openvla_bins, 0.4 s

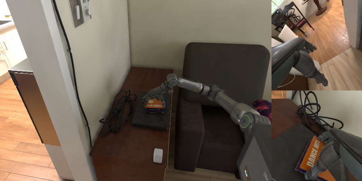R 140 113 1414, -2 85 53, -100 -6 6, 114, tips 18 -19 143, 25 129 146, 5 129 147, -14 129 143, -33 122 123. L -133 605 747, 3 83 56, 98 8 -18, 114, tips 18 13 147, 25 -124 148, 5 -125 149, -15 -125 145, -33 -123 122. Camera 1719, -3 -83 -56

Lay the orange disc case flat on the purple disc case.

128 129 128 128 128 128 255 128 127 128 128 127 127 128 128 128 128 128 128 128 128 128 128 128 128 128 128 128 255 128 128 128 128 128 128 128 128 128 128 128 128 128 128 128
